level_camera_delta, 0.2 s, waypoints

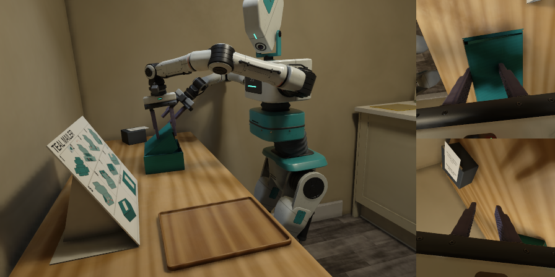R -241 252 1531, -73 67 -14, 65 62 -44, 44. L -190 254 1151, 8 100 1, -98 8 -20, 60. Base. Camera 393, -1 24 97, 100 6 0

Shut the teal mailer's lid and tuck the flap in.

R470497549523479510500 L500512500498500510493 B500500500
